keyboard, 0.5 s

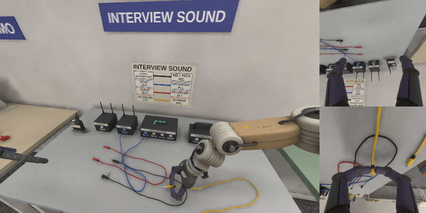R 45 535 243, -47 88 -2, 5 0 -100, 5, tips 0 -11 130, 0 10 130. L -452 363 263, 13 87 48, -96 0 26, 126, tips 0 75 146, 0 -74 147. Base. Head -5 32. Camera 561, 0 53 85, 100 0 0

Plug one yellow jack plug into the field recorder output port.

R> d1 r18 w47 e27 x5 thumb 0 2 -1 index 0 -2 -1
